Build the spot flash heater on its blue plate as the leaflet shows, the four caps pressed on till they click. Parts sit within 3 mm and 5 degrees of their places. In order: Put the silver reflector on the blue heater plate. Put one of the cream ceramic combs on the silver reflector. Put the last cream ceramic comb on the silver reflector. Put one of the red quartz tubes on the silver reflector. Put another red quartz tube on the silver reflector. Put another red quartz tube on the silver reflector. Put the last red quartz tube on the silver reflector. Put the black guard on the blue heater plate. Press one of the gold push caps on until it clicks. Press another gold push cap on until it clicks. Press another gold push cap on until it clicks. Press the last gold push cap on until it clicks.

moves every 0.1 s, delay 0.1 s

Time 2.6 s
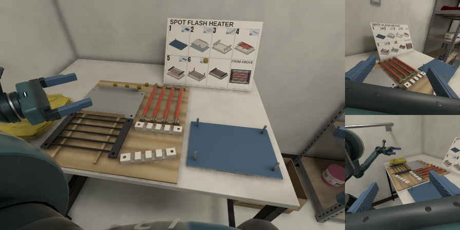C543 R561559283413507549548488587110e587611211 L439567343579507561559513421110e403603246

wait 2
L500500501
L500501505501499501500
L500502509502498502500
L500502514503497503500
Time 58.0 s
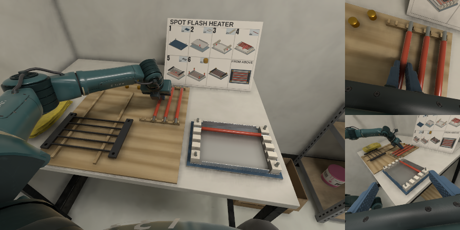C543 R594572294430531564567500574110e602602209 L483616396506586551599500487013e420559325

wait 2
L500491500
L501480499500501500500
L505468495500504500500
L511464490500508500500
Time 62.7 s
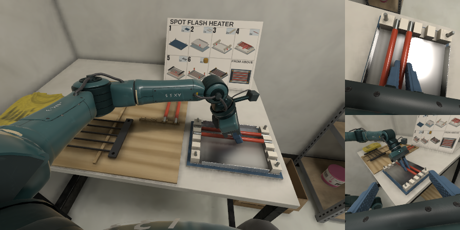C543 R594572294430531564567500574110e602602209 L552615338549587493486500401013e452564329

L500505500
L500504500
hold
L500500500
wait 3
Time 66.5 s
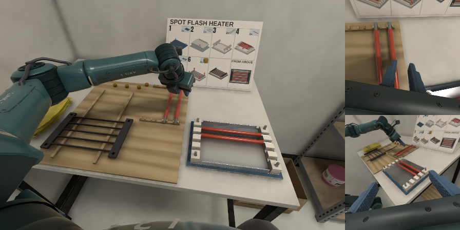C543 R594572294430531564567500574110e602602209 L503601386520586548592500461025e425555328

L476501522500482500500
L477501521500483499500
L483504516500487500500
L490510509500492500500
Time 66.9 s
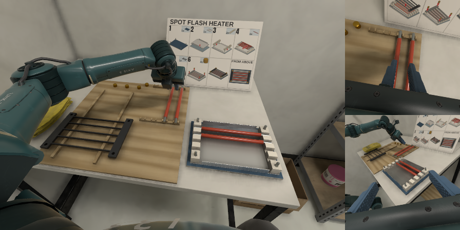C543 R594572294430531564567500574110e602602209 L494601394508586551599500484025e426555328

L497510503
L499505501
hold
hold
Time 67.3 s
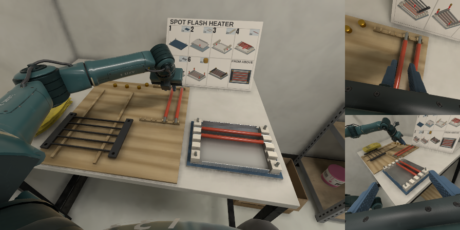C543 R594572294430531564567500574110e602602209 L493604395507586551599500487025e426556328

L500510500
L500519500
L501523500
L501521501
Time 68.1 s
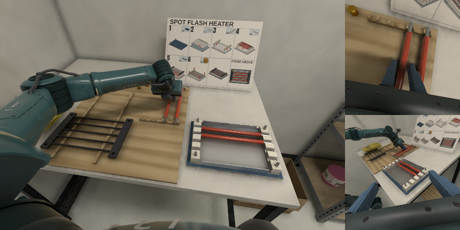C543 R594572294430531564567500574110e602602209 L493617395507585551599500487025e427561327

L500500500
L500500500499500500484
hold
hold
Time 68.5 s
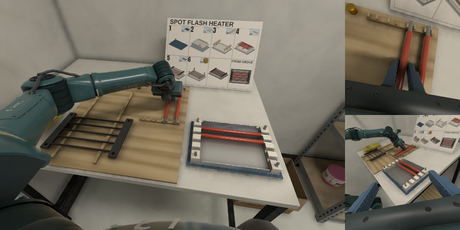C543 R594572294430531564567500574110e602602209 L493617395507586551599500487014e427561327

hold
hold
L500499500501500500496
L500500500501500500504
hold
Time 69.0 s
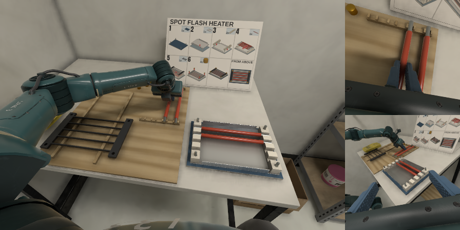C543 R594572294430531564567500574110e602602209 L493617395507586551599500487013e427561327

hold
L500500500
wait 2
L500491500
L500480500500500500500
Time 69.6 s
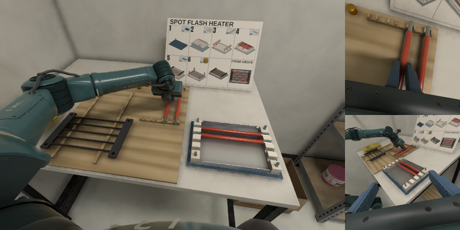C543 R594572294430531564567500574110e602602209 L493617395507586551599500487013e427561327

L504467496500503500500e497484503
L509463490500507500500
L516473482500513500500
L522488476500517500500
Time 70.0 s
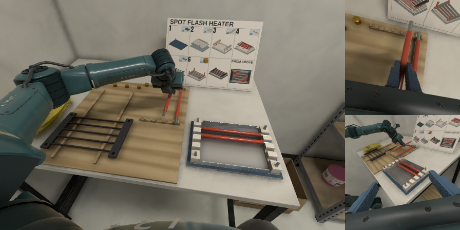C543 R594572294430531564567500574110e602602209 L496603392511585551598500480013e425555328

L525498473500519500500
L525500473500519501500
L525500473500519500500
L525500472500519500500
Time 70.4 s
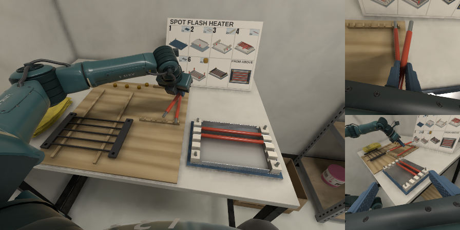C543 R594572294430531564567500574110e602602209 L506602381523586546589500454013e425556328

L524500472500519500500
L524500472500519500500
L524500472500519500500
L524500472500519500500
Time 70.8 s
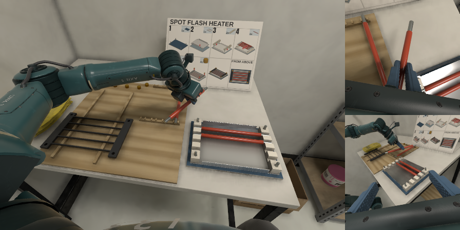C543 R594572294430531564567500574110e602602209 L517602370535586537573500431013e427556328

L524500472500519500500e509498503
L524500472500519500500
L524499472500519500500
L523500472500519500500
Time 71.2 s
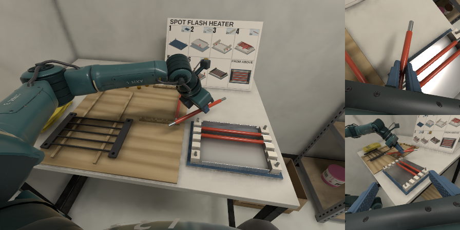C543 R594572294430531564567500574110e602602209 L527602358544586526550500414013e431556329

L522500472500519500500
L523500472500519500500
L523499472500519500500
L523499472500519500500
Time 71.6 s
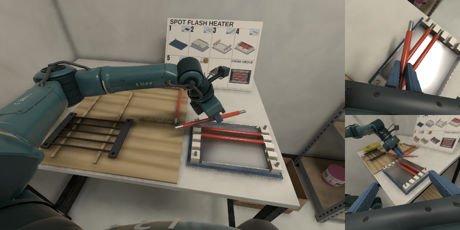C543 R594572294430531564567500574110e602602209 L537602346549586512524500403013e437557330

L523499471500519500500
L522501472500519500500
L520505475500517500500
L516511478500514500500
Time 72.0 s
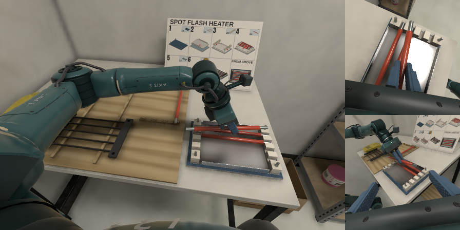C543 R594572294430531564567500574110e602602209 L547603335551586498497499400013e446559331

L510516486500509500500
L504517495
L501511500
L500504500
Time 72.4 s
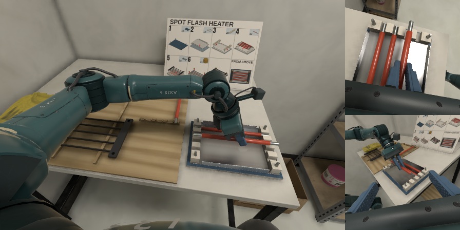C543 R594572294430531564567500574110e602602209 L551608330550586492485499401013e449561330

hold
hold
hold
L500502500500500501500
L500504501
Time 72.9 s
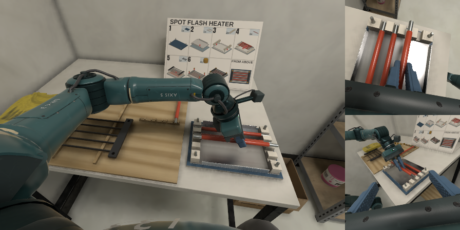C543 R594572294430531564567500574110e602602209 L551609330550586492486499401013e449562330

L501505500500500501500
L500506500
L500506500
L500506501
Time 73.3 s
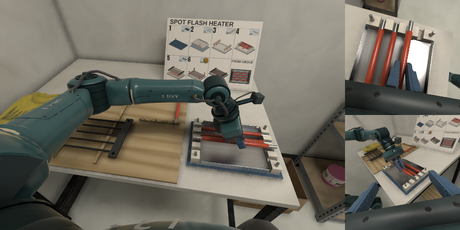C543 R594572294430531564567500574110e602602209 L551612330549587492486499401013e450563330

L501506500
L500505500
L500505500
L500506500
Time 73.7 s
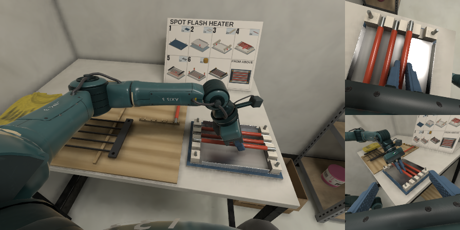C543 R594572294430531564567500574110e602602209 L551614330549587492486499401013e450564330

L500506500
L500506500
L500506500
L500505499
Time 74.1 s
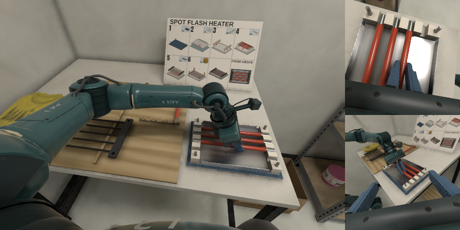C543 R594572294430531564567500574110e602602209 L551617330549587492486499401013e450565329

L500503500
L500500500
hold
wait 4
L500500500500500500510
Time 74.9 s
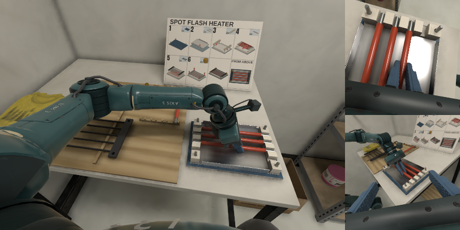C543 R594572294430531564567500574110e602602209 L551617330549587492486499401013e450565329

L500500500500500500509
hold
hold
L500498500
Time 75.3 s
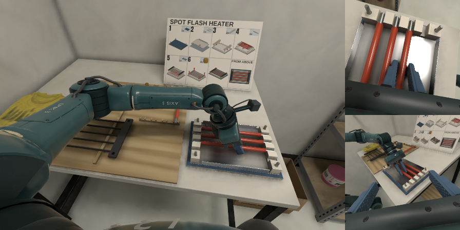C543 R594572294430531564567500574110e602602209 L551617330549587492486499401022e450565329

L500490500
L499480501
L497467504500498501503
L493462509500494501500
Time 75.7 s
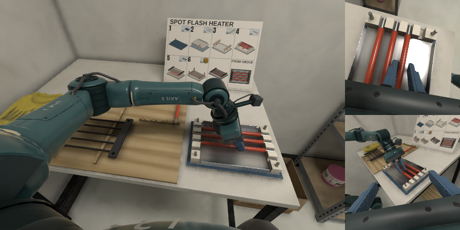C543 R594572294430531564567500574110e602602209 L550609331549587493487499401025e449562330

L488471517500488500500
L484486524500484500500
L483496527500482500500
L482499527500481499500
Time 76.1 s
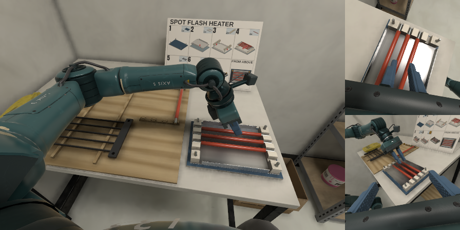C543 R594572294430531564567500574110e602602209 L544601339549587504508500400025e443557331

L482500527500481499500
L482501528500481500500
L482501528500481500500
L481500527500481500500
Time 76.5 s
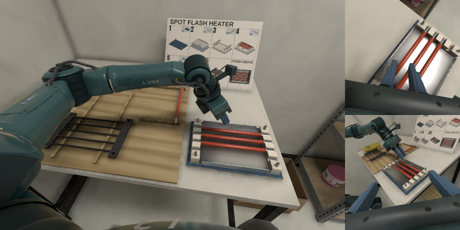C543 R594572294430531564567500574110e602602209 L536601351547586518536500407025e437557330

L481500527500482500500
L481500527500482500500
L481500527500481500500
L481500527501481500500
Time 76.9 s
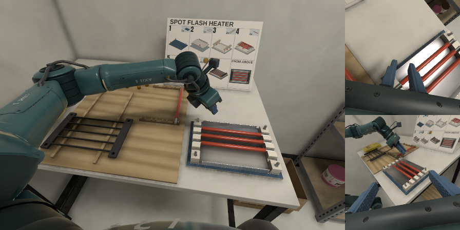C543 R594572294430531564567500574110e602602209 L528601362541586530560500420025e433557330

L481500527501481500500e496496500
L480501527500481500500e496496500
L480500527500481499500e497497500
L480500527500481499500
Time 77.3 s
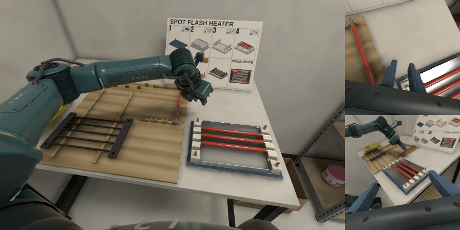C543 R594572294430531564567500574110e602602209 L520601374531586541580500440025e432555330

L480500526500482500500
L481500526500482500500
L481500526500481500500
L481500525500481500500
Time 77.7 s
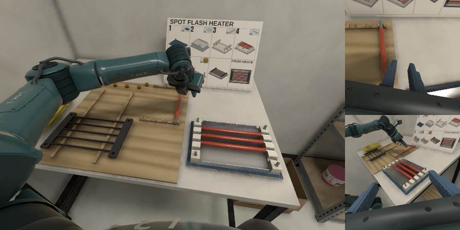C543 R594572294430531564567500574110e602602209 L511601385519586548593500463025e432555330

L481501524500482500500
L483502522500484500500
L488508515501490500500
L494512507501495500500
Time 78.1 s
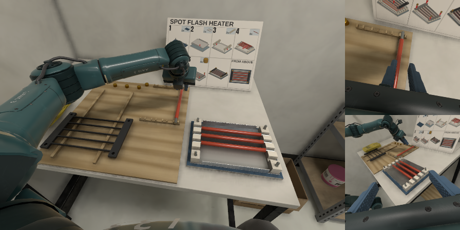C543 R594572294430531564567500574110e602602209 L504602393508585551599500485025e434555330

L498510502
hold
hold
L500501500
L500509500
